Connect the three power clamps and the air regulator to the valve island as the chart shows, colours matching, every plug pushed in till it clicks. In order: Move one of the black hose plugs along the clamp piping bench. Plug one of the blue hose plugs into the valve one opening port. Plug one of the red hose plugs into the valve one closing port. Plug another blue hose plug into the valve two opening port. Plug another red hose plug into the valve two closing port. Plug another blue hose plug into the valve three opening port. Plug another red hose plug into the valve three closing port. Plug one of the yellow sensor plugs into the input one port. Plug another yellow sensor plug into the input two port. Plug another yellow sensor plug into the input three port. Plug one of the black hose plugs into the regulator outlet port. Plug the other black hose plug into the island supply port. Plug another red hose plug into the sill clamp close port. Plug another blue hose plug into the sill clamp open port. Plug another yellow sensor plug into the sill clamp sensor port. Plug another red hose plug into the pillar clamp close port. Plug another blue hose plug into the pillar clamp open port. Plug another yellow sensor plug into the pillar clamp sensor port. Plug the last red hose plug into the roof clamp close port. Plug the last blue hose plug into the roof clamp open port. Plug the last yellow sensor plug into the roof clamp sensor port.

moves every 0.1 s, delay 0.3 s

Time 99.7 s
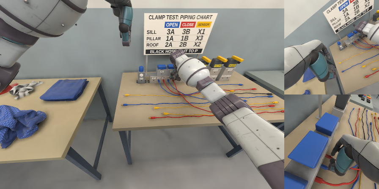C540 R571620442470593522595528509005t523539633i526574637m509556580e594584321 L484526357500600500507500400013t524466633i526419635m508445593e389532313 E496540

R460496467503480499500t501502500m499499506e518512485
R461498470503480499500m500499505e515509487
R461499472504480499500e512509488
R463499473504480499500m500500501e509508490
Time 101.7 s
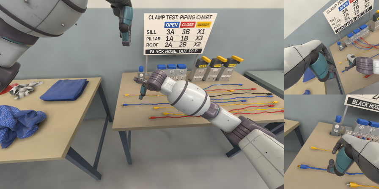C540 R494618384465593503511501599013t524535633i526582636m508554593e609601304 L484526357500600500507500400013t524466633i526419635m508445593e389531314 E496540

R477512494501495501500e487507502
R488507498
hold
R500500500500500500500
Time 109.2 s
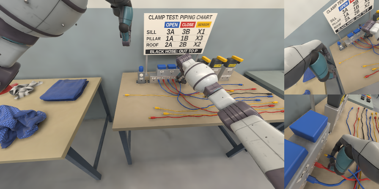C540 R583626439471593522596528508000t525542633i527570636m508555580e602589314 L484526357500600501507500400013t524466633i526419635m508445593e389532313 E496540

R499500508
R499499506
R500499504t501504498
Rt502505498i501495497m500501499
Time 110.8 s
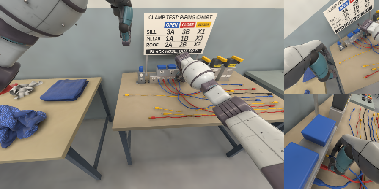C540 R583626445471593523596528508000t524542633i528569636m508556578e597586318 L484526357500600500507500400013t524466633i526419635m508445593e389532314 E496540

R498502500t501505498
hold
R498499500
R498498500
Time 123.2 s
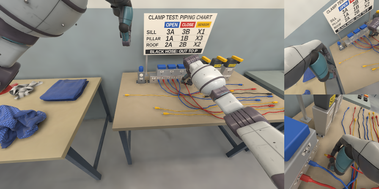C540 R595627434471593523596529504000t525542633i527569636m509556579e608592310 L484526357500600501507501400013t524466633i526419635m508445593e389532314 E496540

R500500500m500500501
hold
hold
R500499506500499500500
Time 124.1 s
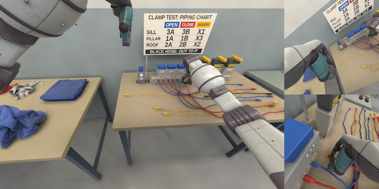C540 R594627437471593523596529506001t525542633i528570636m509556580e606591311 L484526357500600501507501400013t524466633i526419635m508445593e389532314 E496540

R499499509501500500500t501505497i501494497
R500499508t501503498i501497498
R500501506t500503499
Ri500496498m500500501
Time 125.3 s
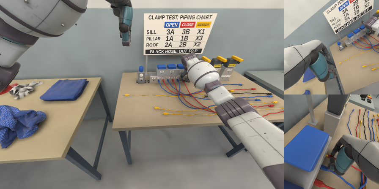C540 R594627446471593523596529506000t524542633i527570636m509556579e599586318 L484526357500600501507501400013t524466633i526419635m508445593e389532314 E496540

R499499507t503520490m500500499
R499500507
R499500508
R499500507
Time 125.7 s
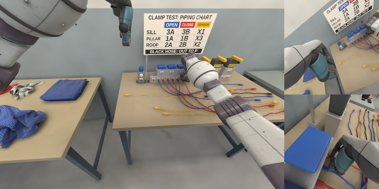C540 R594626447470593523596529506000t524543633i527570636m509556580e597585319 L484526357500600501507501400013t524466633i526419635m508445593e389532314 E496540

R499500506
hold
hold
hold
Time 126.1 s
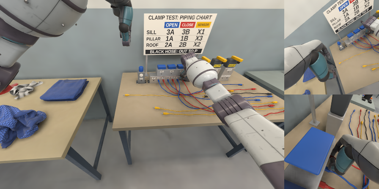C540 R594627449471593523596529506000t523543633i527570636m509556579e596584320 L484526357500600501507501400013t524466633i526419635m508445593e389532314 E496540

Rt502510496i502489495
R500500504t501500500i500499500
R500500503t500499500i500501500
R499500500t501499500
R499499493t501499500i500502500
R501497483t501498500e519509488
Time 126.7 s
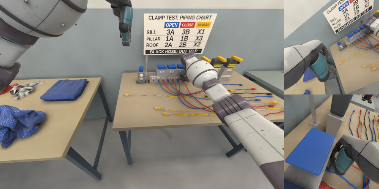C540 R594626449471593524596529506000t522542633i527570637m509556579e595584320 L484526357500600501507501400013t524466633i526419635m508445593e389532314 E496540

R504493471t500495500i499505499m500500501
R506488461500499500500t500492501i498511498m500499506
R504482455500496500500t501492501i499510499m500498509
R497479454500493500500t501496500i499505499m500498509
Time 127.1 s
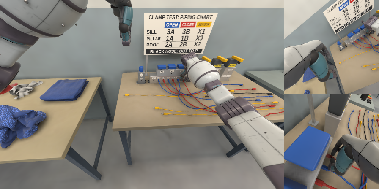C540 R594626444471593523596528506003t523541633i527572637m509556579e599585317 L484526357500600500507500400013t524466633i526419635m508445593e389532313 E496540

R479482462501489499500t501500500m500500507e527510476
R461488472502486499500m500501505e515508485
R449494480502483499500t500501500e504508492
R446496485502482499500m500500502e498509496
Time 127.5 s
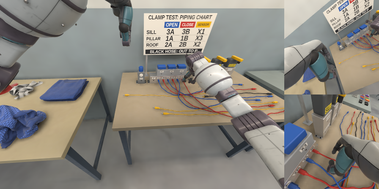C540 R593618427470593524595527513014t524533634i526582635m509553588e614593306 L484526357500600500507500400013t524466633i526419635m508445593e389532314 E496540

R447498488503481499500e496508498
R448499490504481498500e495507499
R449498491504480498500e494506500
R449499492504480499500e493506501
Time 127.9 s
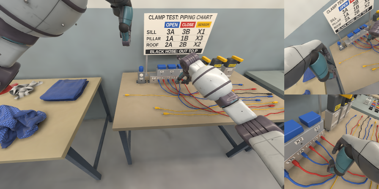C540 R573615418468593520590523536013t524534634i526582635m509554592e617596301 L484526357500600500507500400013t524466633i526419635m508445593e389531313 E496540

R451501492504481499500e493506502
R452501492504481499500e492505502
R452501492504481499500e491505503
R452500493504481499500e490504504
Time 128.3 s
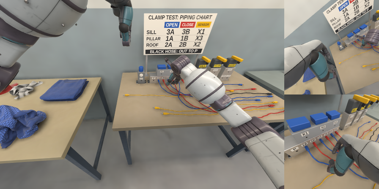C540 R552615415466592517578518561013t524535633i526582635m509554593e615599301 L484526357500600500507500400013t524466633i526419635m508445593e389532314 E496540

R451502492504481498500e489505505
R451501493504481498500e488504505
R450503492504481499500e487504505
R449503493505481499500e485504506
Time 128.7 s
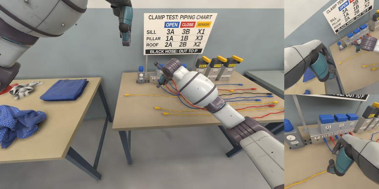C540 R532615411465593512559512580013t524535633i526582635m509554593e611601303 L484526357500600500507500400013t524466633i526419635m508445593e389532314 E496540

R448505493505481499500e483504507
R446505493504481499500e480504508
R446507493504482499500e477504509
R446511494504484499500e476505509
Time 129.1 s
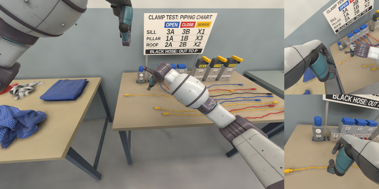C540 R511617408465593509535504594013t524535633i526582635m509554593e605602305 L484526357500600500507500400013t524466633i526419635m508445593e389531314 E496540

R451514496503486499500
R457514497503488499500
R468512498502492500500
R478511499
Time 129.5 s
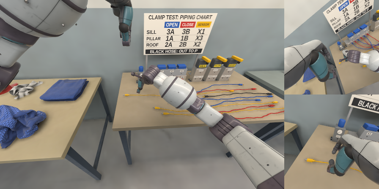C540 R489620405466594505511499599013t524535633i526582635m509554593e596603309 L484526357500600500507500400013t524466633i526419635m508445593e389531314 E496540

R489507500
hold
hold
hold
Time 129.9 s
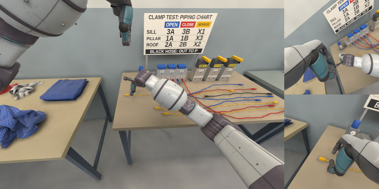C540 R477625404466594503501497600013t524535633i526582635m509554593e587606311 L484526357500600500507500400013t524466633i526419635m508445593e389531314 E496540

hold
R492503499500498500500
R485507498500496500500
R482513497500495500500
R485518498501495500500e494504499
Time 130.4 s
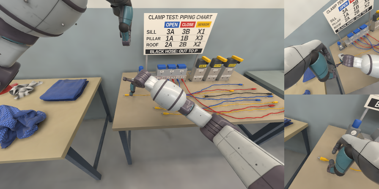C540 R476625404466594504502497600013t524535633i526582635m509554593e587606311 L484526357500600501507500400013t524466633i526419635m508445593e389531314 E496540

R491519499e497504498
R496514500
R499508499
hold
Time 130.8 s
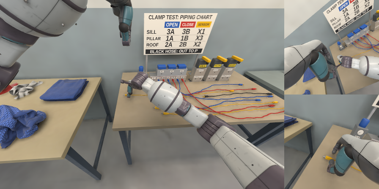C540 R470630403466594502495496600013t524535633i526582635m509554593e583608311 L484526357500600500507500400013t524466633i526419635m508445593e389531314 E496540

R500501500
hold
Rt500501500i500498500
Rt500504500i500495500
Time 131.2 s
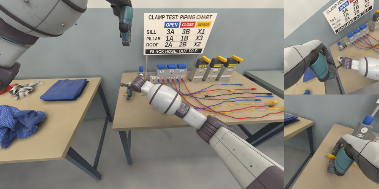C540 R469634403466594502494496600012t524535633i526582635m509554593e583609311 L484526357500600501507501400013t524466633i526419635m508445593e389531314 E496540

hold
Ri501495500
Rt500502500i501495500
Ri501495500
Rt500502500i500495500
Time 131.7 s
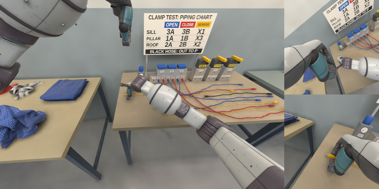C540 R469634403466594502494496600007t524538633i526578635m509554593e583609311 L484526357500600501507500400013t524466633i526419635m508445593e389531314 E496540

Rt500503500i500495500
Rt500504500i499500500
Rt500501499i500498499
R500499500t500502499i501497498m500500497
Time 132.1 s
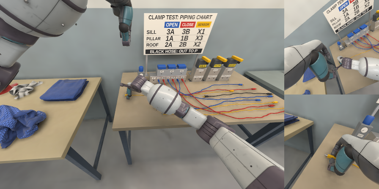C540 R469634403466594502495496600002t524540633i527572635m509554593e583609311 L484526357500600501507500400013t524466633i526419635m508445593e389531314 E496540

R501492501t500503499i501495498m500500496
R504483502499501500500
R511473505498507501500t500504499m500500496
R518469507497513501500t500504498i500496498m500500496
R524469509497517501500i500496499m500500496
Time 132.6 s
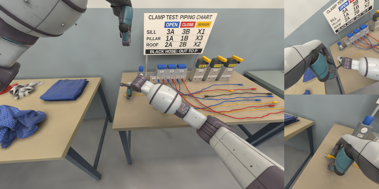C540 R469633403466594502495496600001t524541633i527570635m509554590e583608311 L484526357500600500507500400013t524466633i526419635m508445593e389531313 E496540

R527474511497518501500t501504498i501495498m500500496e503489506
R529479511497519500500t500505498m500500496e503489506
R530482510496519500500t500506498i501494497m500500496e502491505
R529486509496519500500i501493496e501494504
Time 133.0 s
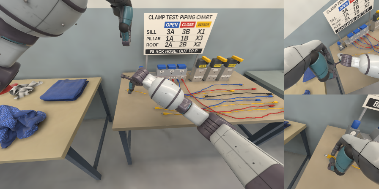C540 R476621406465593504510500599000t524542633i527570635m509554585e583605313 L484526357500600500507500400013t524466633i526419635m508445593e389531314 E496540

R530487509496519500500t500507497m500501497e501494503
R529490508497519500500t501508497i502492496e500495503
R530490507497519500500e500495503
R530494506496519500500m500501499e500496502
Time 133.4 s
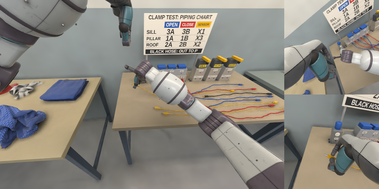C540 R488614410465593509536505593000t524542633i527570636m509554581e585602315 L484526357500600500507500400013t524466633i526419635m508445593e389531314 E496540

R530494506496519501500e500495502
R530496505496519500500
R531497504496519500500
R531498504496519500500
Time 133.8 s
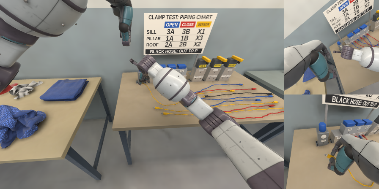C540 R500610414466593514560510580000t525543633i528570636m509555579e585600315 L484526357500600500507500400013t524466633i526419635m508445593e389531314 E496540

R531498504496519500500
R531499504496519500500
R532499504497519500500e501495503
R534500504496519500500e503494503
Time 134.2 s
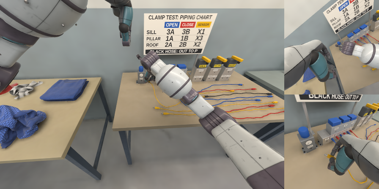C540 R513608416469593518578515560000t525543633i528570636m509556578e585600316 L484526357500600501507500400013t524466633i526419635m508445593e389532314 E496540

R536500506496519500500e504492503
R537500509496519501500e512480506
R537501513497519501500e519469509
R531504520497516500500e509472511
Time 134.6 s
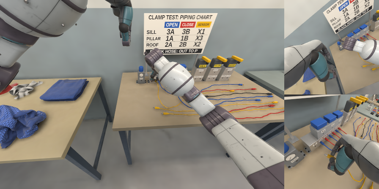C540 R527608417473594521591518536000t525543633i528570636m509556578e586598317 L484526357500600500507500400013t524466633i526419635m508445593e389532314 E496540

R522507527497512500500e492482511
R509507526e485489510
R502505521500502500500e487492507
R499503511
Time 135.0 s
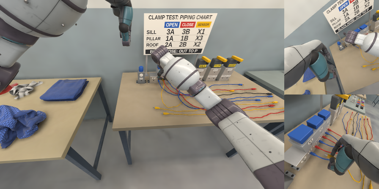C540 R541608423477595523597521510000t525543633i528570636m509556578e590589320 L484526357500600501507501400013t524466633i526419635m508445593e389532314 E496540

R499500504
Rt501506498
Rt500503499i500494497
Ri500495497m500500501
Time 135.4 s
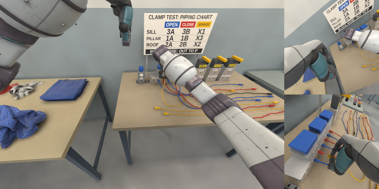C540 R544611431478595522598521504000t525543633i528570636m509556578e585585323 L484526357500600500507500400013t524466633i526419635m508445593e389531313 E496540

hold
Rm500499502
hold
hold
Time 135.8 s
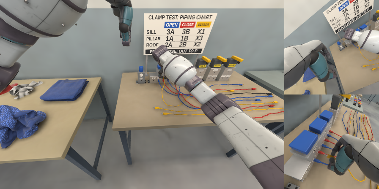C540 R544611431478595523598521505000t525542633i527570636m509556578e585585323 L484526357500600500507500400013t524466633i526419635m508445593e389532314 E496540

R499499506498499500500
R498498512496498499500
R498498517
R498499518t500505498i501494497
R499500516m500501499
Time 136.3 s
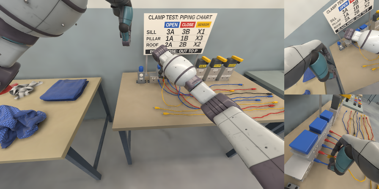C540 R544611432478595522598521505000t525542633i527570636m509555580e584584323 L484526357500600501507501400013t524466633i526419635m508445593e389532314 E496540

R499499512t500506498i501493496
R500499509t501507497i502492495
R500500508t500504498i501494496m500500499
R499500506t500503499i501495497
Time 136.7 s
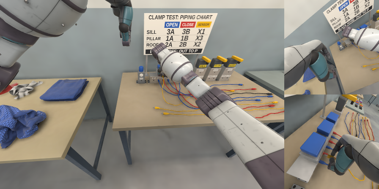C540 R543611439479596518598521506000t525542633i527570636m509555580e578579327 L484526357500600500507500400013t524466633i526419635m508445593e389531313 E496540

Rm500500501
R500500502t501504498m500500501
Rt501505498i501494497
Rt501506498i501493497m500500499
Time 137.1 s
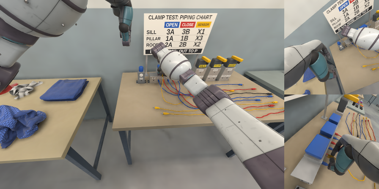C540 R543610442479596519598521506000t524542633i527570636m509556579e575577328 L484526357500600501507501400013t524466633i526419635m508445593e389532314 E496540

Rt501507498i501493496
Rt501509496i502490494
R499500504t502515493i503485491m500499501
R499500506t503519491i504481488m500500501
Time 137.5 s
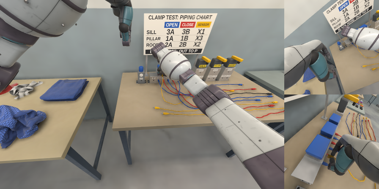C540 R543610443479596519598521506000t524542633i527570636m509556580e575577328 L484526357500600501507501400013t524466633i526419635m508445593e389532314 E496540

R499500508
R499499508i502480487m500500499
R499500507m500500499
R499500507
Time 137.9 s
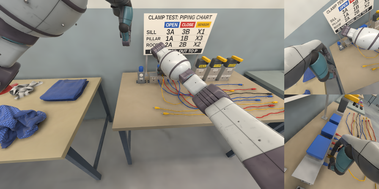C540 R543611443479596519598521506000t524543633i529570636m509555580e574577329 L484526357500600501507501400013t524466633i526419635m508445593e389532314 E496540

R499500507
R499500507
hold
Rt505519490
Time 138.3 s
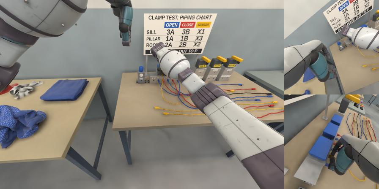C540 R543610445479596519598521506000t523544633i528570637m509556579e572575330 L484526357500600501507501400013t524466633i526419635m508445593e389532314 E496540

hold
hold
R499500505t504514493i503485491
R499500504t502505498i501494497
R499500503t500499500i498500500
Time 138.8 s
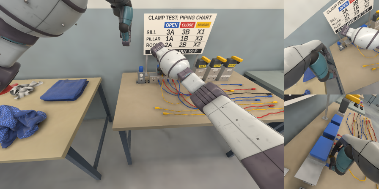C540 R543610446479596519598521505000t521544633i528570637m509556579e571575330 L484526357500600501507501400013t524466633i526419635m508445593e389532314 E496540

R499497504
R501494498t500499500i498501499
R503487491t500499500i499502499
R505482480501496500500t500497500i499503499e527505493
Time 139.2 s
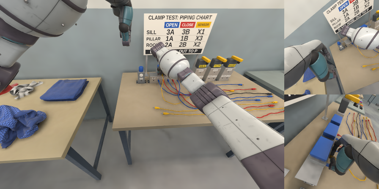C540 R543610446479596520598521505000t521543633i529571637m509556579e571575330 L484526357500600501507501400013t524466633i526419635m508445593e389532314 E496540

R506481468501492500500t501493500i498508499m500499504e540512487
R507489458502488499500t502490501i498510499m500500507e549521480
R505496454503484499500t502494500i498507499m500500507e552525475
R504504455503481499500m500500508
